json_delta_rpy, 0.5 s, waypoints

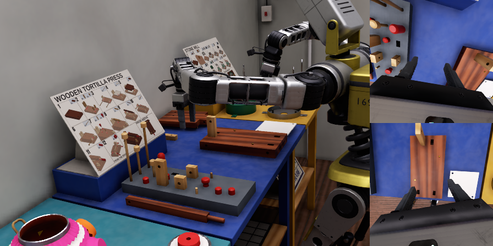R 385 -47 233, 29 17 -94, 50 -87 -1, 79. L 490 274 181, 1 0 -100, 25 -97 0, 66. Base. Camera -461 1233 643, 67 -67 -33, -72 -69 -9

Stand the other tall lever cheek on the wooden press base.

{"right": {"position": {"x": 0.3, "y": -0.1, "z": -0.4}}, "left": {"position": {"x": -31.4, "y": 101.6, "z": 4.4}, "rotation": {"roll": -0.1, "pitch": 0.3, "yaw": 44.1}}}
